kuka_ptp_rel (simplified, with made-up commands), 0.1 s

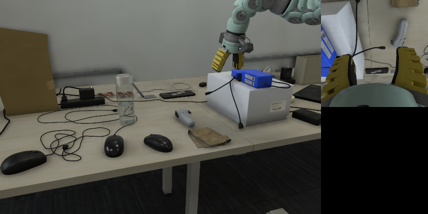R joints -13 -2 28 35 49 -34 52, 507 49 222, 23 -1 -97, 3 100 -1, 63. Torso joints 785. Camera -242 732 437, 82 -46 -35, -49 -87 0

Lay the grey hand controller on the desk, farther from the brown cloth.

PTP_REL {A1 -8.53, A2 0.10, A3 0.02, A4 -1.16, A5 -4.27, A6 0.72, A7 4.82}
GRIP(62.0)
